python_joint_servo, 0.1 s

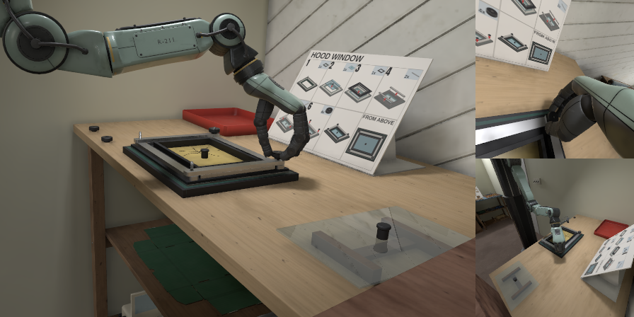R joints 7 25 76 -19 -69 31, 736 -131 62, 0 -1 -100, 80 -60 1, 22, tips 19 34 149, 27 75 150, 5 75 149, -16 69 145. Torso joints 716. Base. Camera 216 -880 283, 47 84 -26, 88 -48 5
arm.servo_j([0.129, 0.441, 1.333, -0.329, -1.207, 0.546])
arm.gripper.move(0.022)
arm.move_thumb(0.019, 0.034, 0.149)
arm.move_index(0.027, 0.075, 0.150)
arm.move_middle(0.005, 0.075, 0.149)
arm.move_ring(-0.016, 0.069, 0.145)
torso.move(0.716)
base.move(0.000, 0.000, 0.000)

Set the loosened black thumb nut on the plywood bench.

arm.servo_j([0.153, 0.436, 1.344, -0.252, -1.185, 0.412])
arm.gripper.move(0.007)
arm.move_thumb(0.020, 0.040, 0.148)
arm.move_index(0.027, 0.070, 0.149)
arm.move_middle(0.005, 0.074, 0.149)
